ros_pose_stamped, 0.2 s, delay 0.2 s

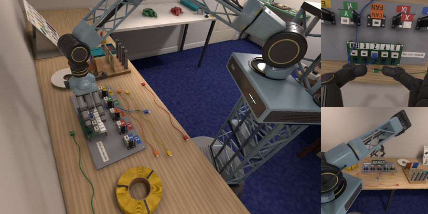R 820 8 150, 0 0 -100, -46 89 0, 31, tips 0 -28 158, 30 125 157, 0 26 160, -30 124 157. Base. Camera 601 589 762, -14 -68 -72, -99 7 12
pose: {position: {x: 0.8202, y: 0.0081, z: 0.1498}, orientation: {x: 0.236, y: -0.972, z: 0.001, w: 0.002}}
gripper: {position: 0.0307}
thumb: {thumb_x: 0.0000, thumb_y: -0.0279, thumb_z: 0.1579}
index: {index_x: 0.0303, index_y: 0.1250, index_z: 0.1568}
middle: {middle_x: 0.0000, middle_y: 0.0261, middle_z: 0.1600}
ring: {ring_x: -0.0303, ring_y: 0.1244, ring_z: 0.1571}
base: {forward: 0.0000, left: 0.0000, turn_left: 0.000}

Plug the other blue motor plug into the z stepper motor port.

pose: {position: {x: 0.7892, y: -0.0018, z: 0.1496}, orientation: {x: 0.204, y: -0.979, z: 0.001, w: 0.003}}
gripper: {position: 0.0304}
thumb: {thumb_x: 0.0000, thumb_y: -0.0284, thumb_z: 0.1580}
index: {index_x: 0.0303, index_y: 0.1250, index_z: 0.1570}
middle: {middle_x: 0.0000, middle_y: 0.0264, middle_z: 0.1601}
ring: {ring_x: -0.0303, ring_y: 0.1244, ring_z: 0.1569}
